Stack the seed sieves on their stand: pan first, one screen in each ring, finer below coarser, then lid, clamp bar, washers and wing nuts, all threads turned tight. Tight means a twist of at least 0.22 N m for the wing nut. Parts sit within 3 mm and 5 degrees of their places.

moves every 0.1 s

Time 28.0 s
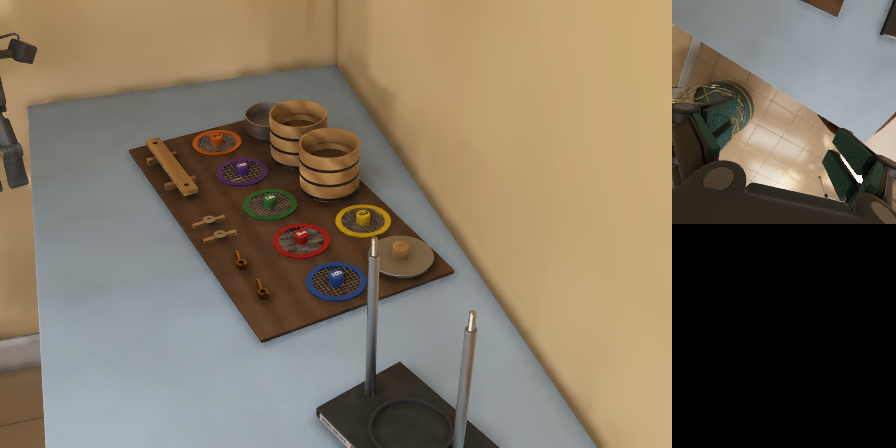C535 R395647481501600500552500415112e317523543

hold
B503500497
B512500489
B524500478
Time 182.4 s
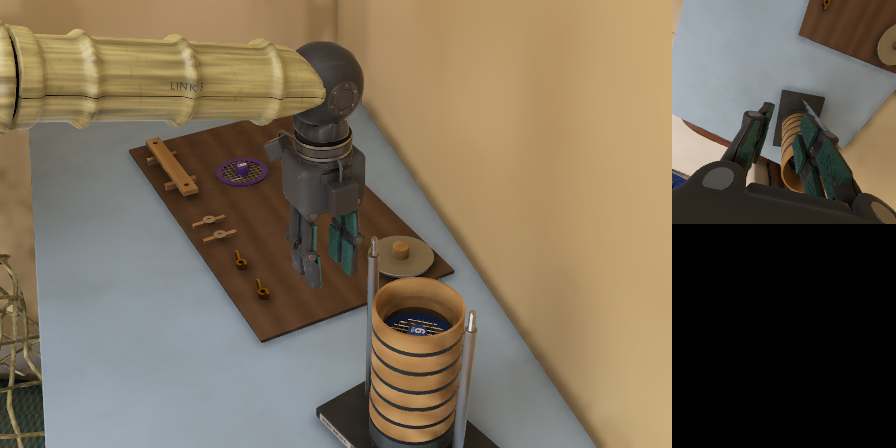C535 R496667459501600500587499550037e393580404

R476511551500507501500e508489513
R481514553500507501500e515488519
R483516553500507501500e519488523
R485517553501507500500e521489526
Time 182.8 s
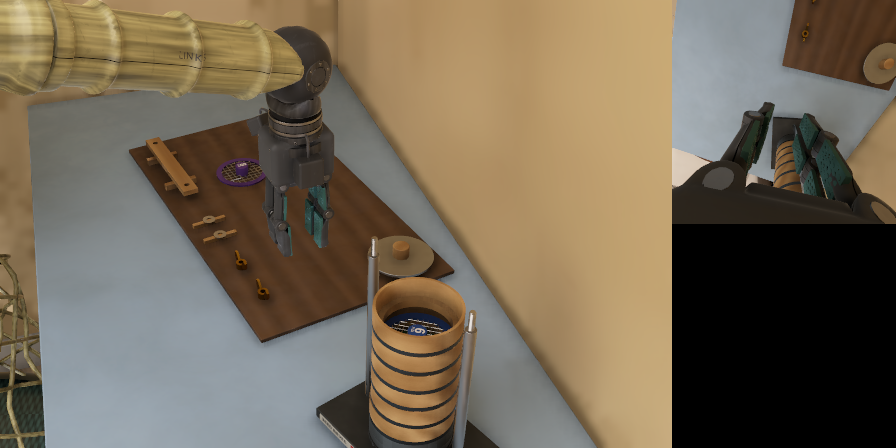C535 R487674484500600499592500539037e399574412

R486517554501507500500e523490528
R487516554501507500500e524490531
R487517554500507500500e525490534
R486518553500507500500e525492537
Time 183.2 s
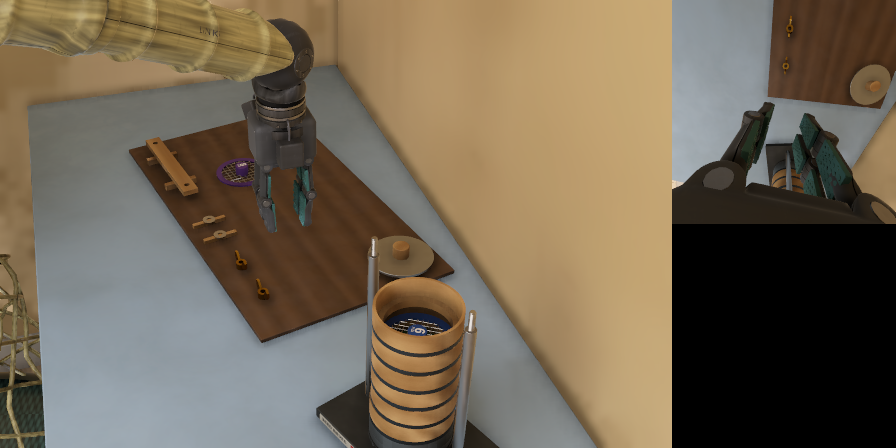C535 R482681507500600499596500529037e409570425

R486517554501507500500e525492539
R486517553501507500500e524493541
R486517553501507500500e524494543
R486518553501507501500e524497545
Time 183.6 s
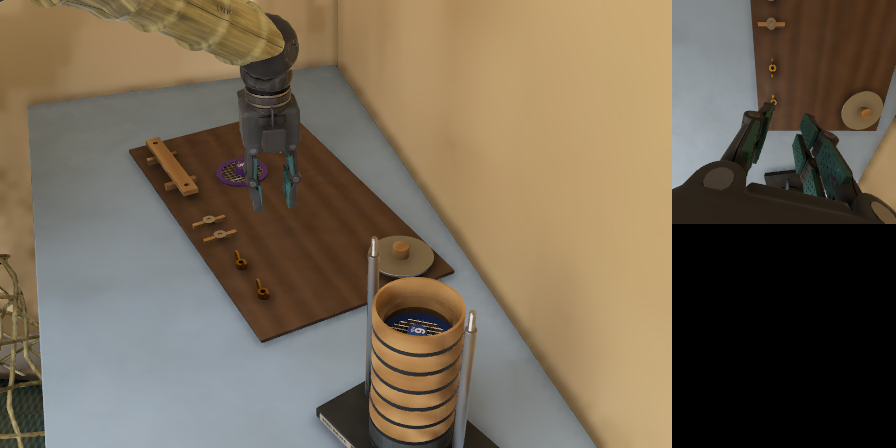C535 R476689530500600499598500518037e420566443

R487516554501508500500e522497548
R487517554500508500500e521499549
R487517553500507500500
R487517553501507500500
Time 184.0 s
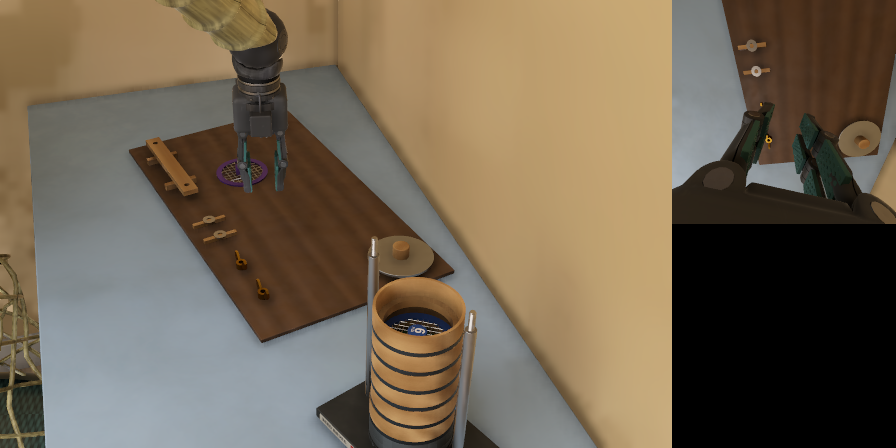C535 R471696553500600499600500507037e430565465

R486517553501507500500e515503551
R486516552500507500500e514505551
R486517552500507500500e512506552
R487517553501507500500e509507553
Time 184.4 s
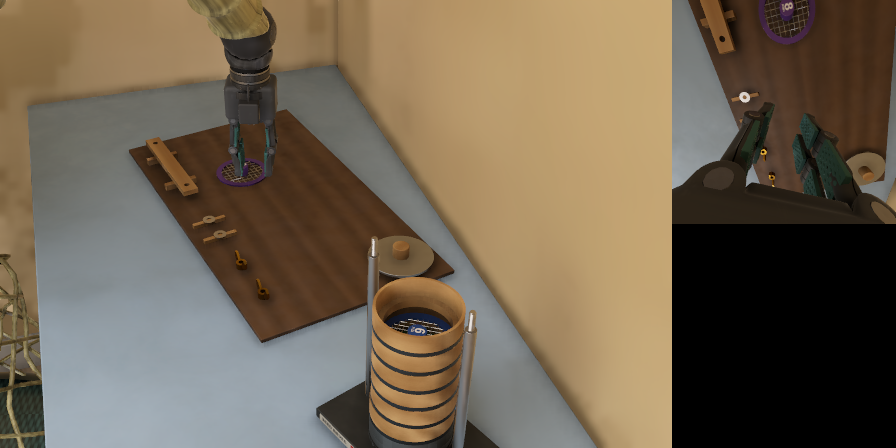C535 R465704576500600499600500496037e436566488

R486517553501507500500e507509553
R486517552501507500500e505510553
R487517552501506500500e503511552
R487518549500504500500e502514549
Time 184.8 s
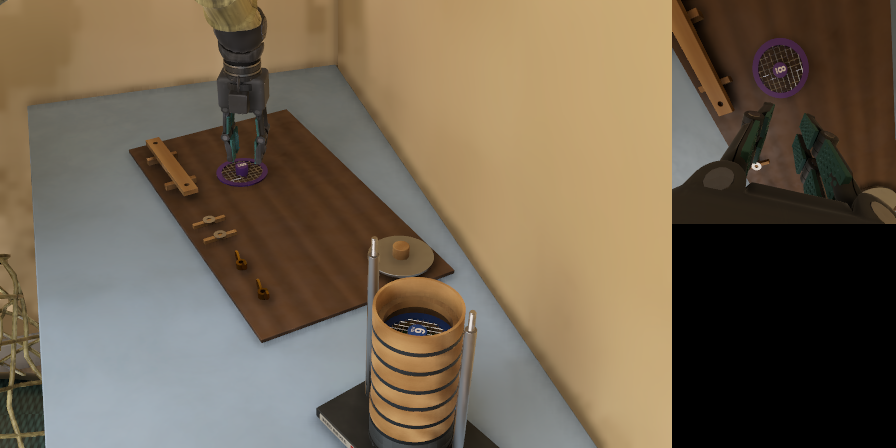C535 R460711600499600500599500487037e439571512

R488518545500502499500e501515544
R490516536
R492512524
R496507513
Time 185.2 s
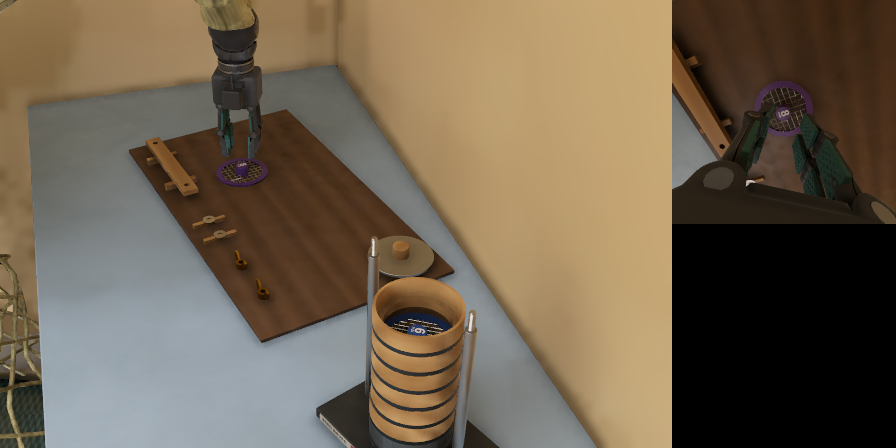C535 R456718613500600499599500485037e440577528

R499503505
hold
hold
hold
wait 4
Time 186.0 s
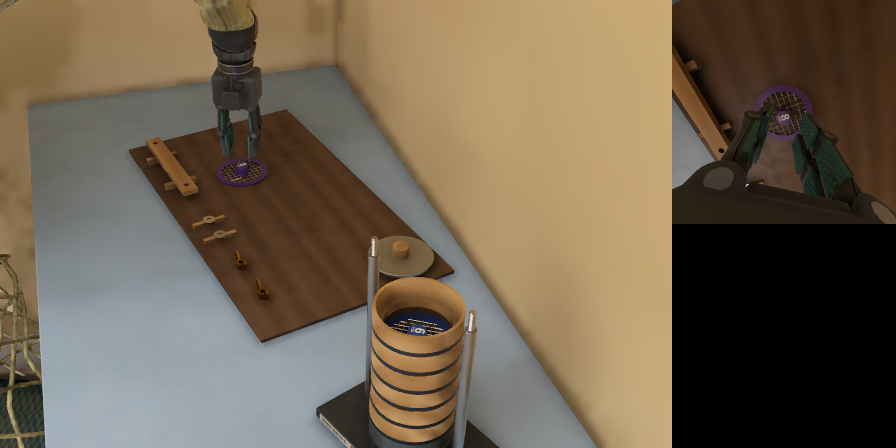C535 R456718614500600500599500486037e440577529

hold
R500501499
hold
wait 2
R500513500
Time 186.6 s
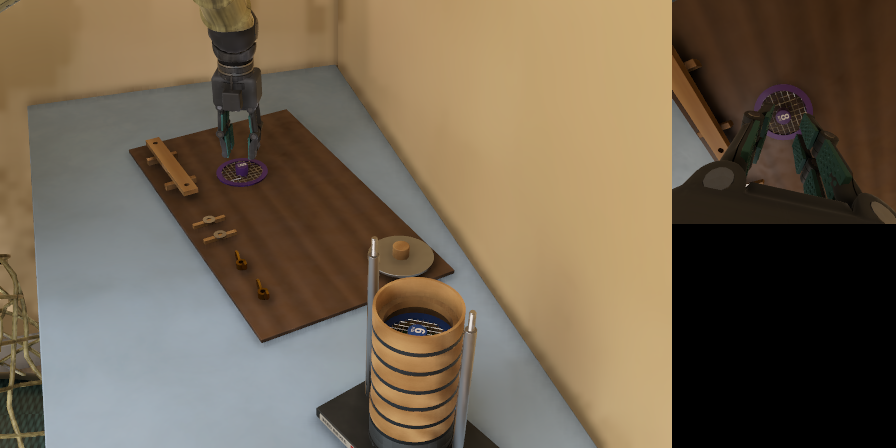C535 R456718614500600500599500486037e440577529

R499526500
R499525500500500501500e507517507
R500515500e505512502
R500506499e502505501
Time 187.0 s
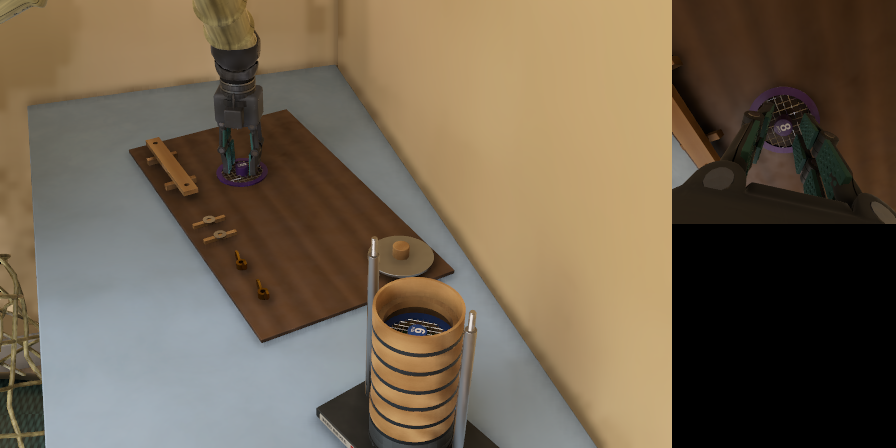C535 R456727614499600500599501486037e442583532

Re500501501
hold
R500500500500500500463
R500500500
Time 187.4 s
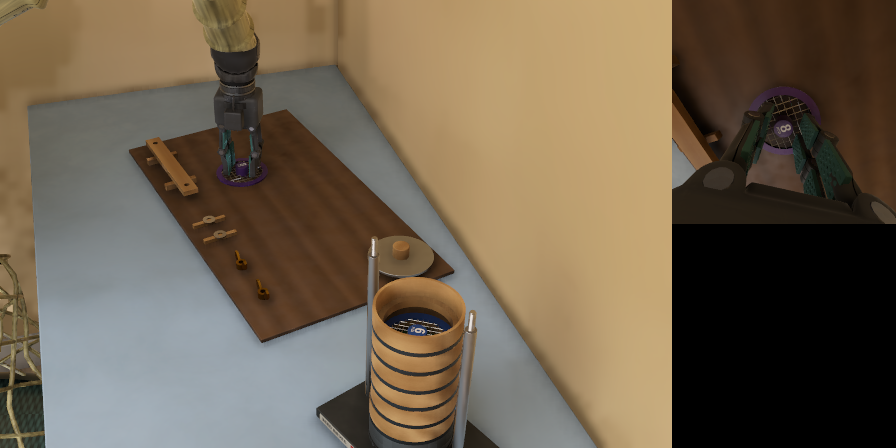C535 R456728614500600500599500486035e442584532

hold
hold
hold
hold
R500492500
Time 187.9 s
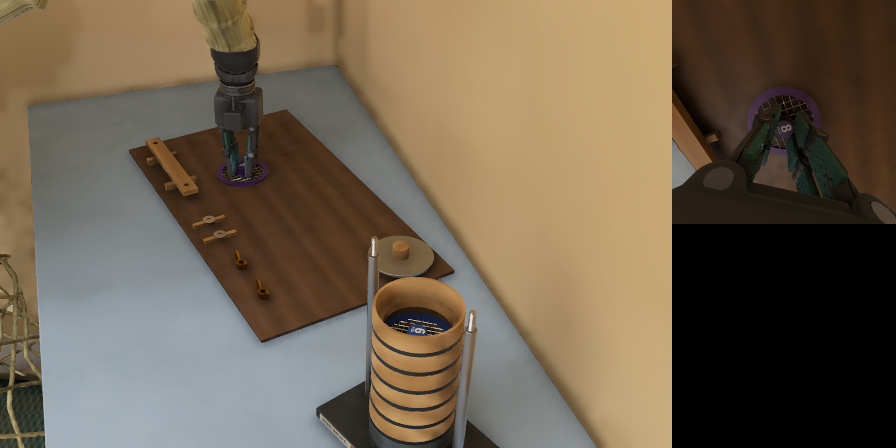C535 R456728614500600500599500486020e442584532

R501483499
R505475490500502500500
R510471480500504500500e497481472
R518472468500505500500e499482462
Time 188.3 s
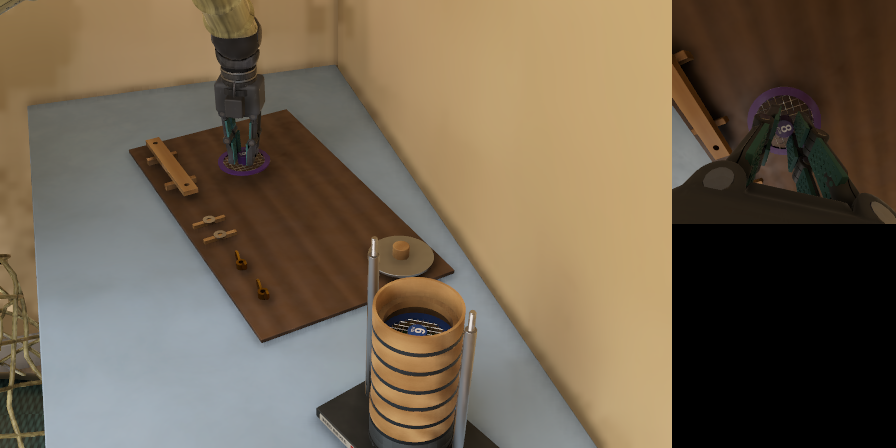C535 R459718609500600500598500483020e440577525

R524476459500507500500e500484457
R526479455500507500500e499486456
R526481454500507500500e497488457
R526482454499507500500e496490458
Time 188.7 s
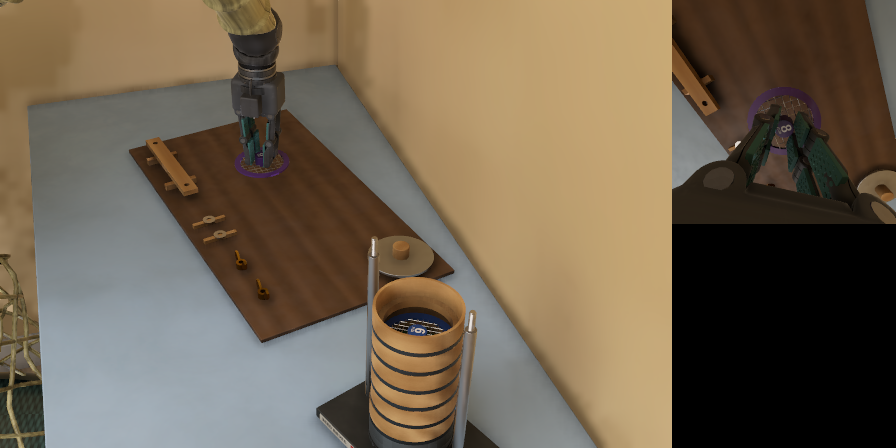C535 R468710593500600501597500474020e439570506

R526481454499507500500
R526481454499507501500
R527481454500507500500
R527482454500507500500e493495460
